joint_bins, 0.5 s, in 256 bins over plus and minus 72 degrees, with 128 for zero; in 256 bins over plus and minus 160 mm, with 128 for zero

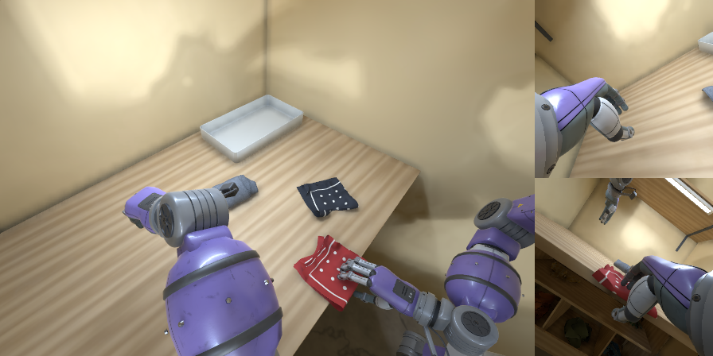R joints 36 26 -85 113 -64 -86 91, 354 -7 -3, 64 -1 -77, 77 -1 64, 50, tips 15 14 124, 21 79 125, 4 80 126, -13 80 122. L joints 83 26 -43 73 24 -63 34, 727 195 175, 25 2 -97, -97 -5 -26, 35, tips 15 -22 124, 21 -72 125, 4 -72 125, -12 -72 121. Torso joints 440. Base. Camera 398 293 596, 40 -56 -72, -81 -59 2

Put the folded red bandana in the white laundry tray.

131 128 131 127 132 131 127 90 128 134 128 128 121 128 128 121 127 128 120 128 128 128 128 128 128 128 128 93 128 128 128 128 128 128 128 128 128 128 128 128 128 128 128 128
